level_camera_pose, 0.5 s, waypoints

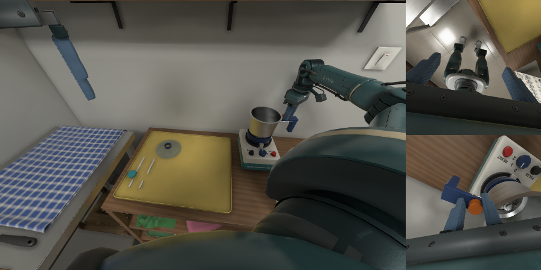R 393 389 562, -1 100 0, -80 -1 -59, 30. L -211 90 161, 0 100 0, 82 0 57, 110. Base. Head -35 42. Camera 1427, 0 67 74, 100 0 0
R598597391499600500420499441030 L447523290500600500582500557110 B500500500 E500500

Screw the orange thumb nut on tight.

R597597393499600501479500402030
